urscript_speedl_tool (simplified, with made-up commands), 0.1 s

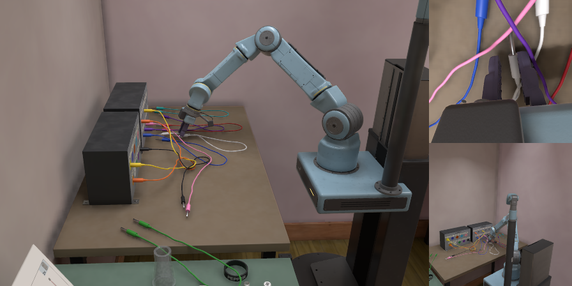R -124 720 1620, -41 91 -10, -25 0 97, 20. Base. Camera 748, 1 43 90, 100 -1 0

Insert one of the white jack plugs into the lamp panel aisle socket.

speedl(in_tool([-0.050, 0.013, 0.018, 0.00, 0.00, 0.00]), a=5)
rq_move(185)
set_base([0.000, 0.000, 0.00])
